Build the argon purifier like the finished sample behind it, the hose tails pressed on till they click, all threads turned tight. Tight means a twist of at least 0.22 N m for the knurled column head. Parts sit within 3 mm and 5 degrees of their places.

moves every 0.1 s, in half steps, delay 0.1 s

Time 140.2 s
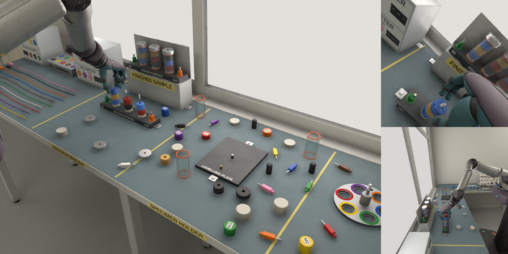C533 R422640538500600500549500587039t515520624i524574625m506574625r490541565l479539560e432533444

R533420445500520500500r500499501e497434442
R543448426498534501500e500448443
R554476408499544503500e506462444
R563494396500548500500e508468445
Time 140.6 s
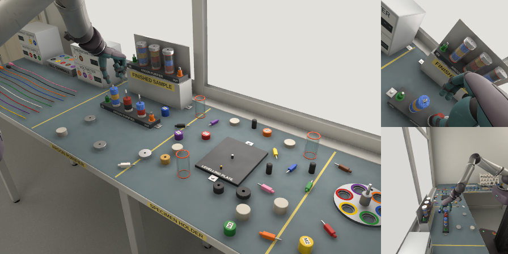C533 R426629532501600500556500583039t515520624i524574625m506574625r490540566l479539560e431525438

R568508387500550500500e510474444
R570514383500548500500e511480446
R572516382500548500500e511484446
R573516380500550500500e511486446
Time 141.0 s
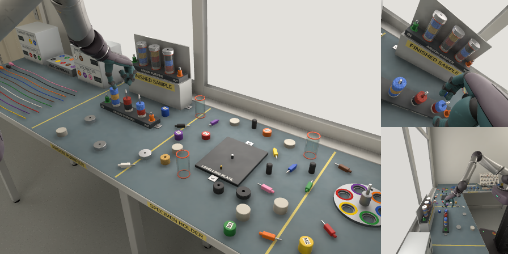C533 R438629513500600500578500563039t515520624i524574625m506574625r490540566l479539560e433519426

R573518380500550500500e511490446
R571518381500550500500e511492446
R572518382500550500500e510494449
R572516382500550500500e509496449
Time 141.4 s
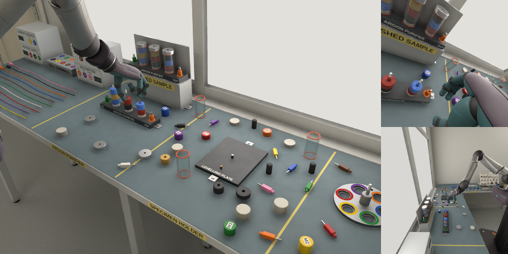C533 R449632495500600501592500540039t515520624i524574625m506574625r490540566l479539560e435518418

R572516382498550501500e510498451
R571518381497548499500e510500451
R571518381497548499500e510502451
R567522385499548498500
